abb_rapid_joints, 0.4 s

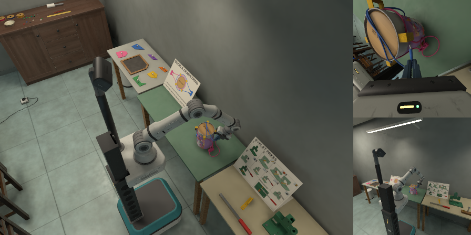R joints 18 53 82 14 71 -70, 583 -114 179, -34 35 -87, 61 -63 -49, 3. Torso joints 611. Base. Camera -224 -936 1718, 33 57 -76, 86 -52 -2
MoveAbsJ [17.8,53.1,82.4,14.1,71.4,-69.6], vmax, fine, tool0;
g_MoveTo 3.2;
Set_torso [610.6];
Set_base [0.0,0.0,0.0];

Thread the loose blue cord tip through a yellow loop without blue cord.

g_MoveTo 0.0;
